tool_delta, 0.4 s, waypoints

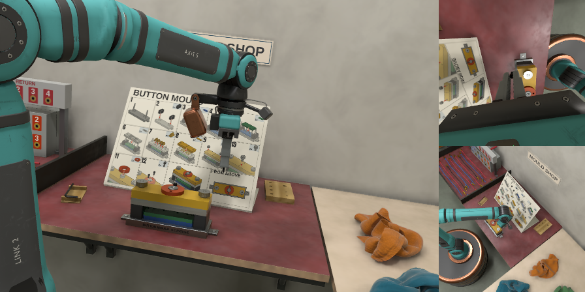R 44 271 931, 1 100 0, -2 0 -100, 8. Base. Camera 444, 3 24 97, 99 -11 0

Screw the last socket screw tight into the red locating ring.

R402541507500499422492 B500500500
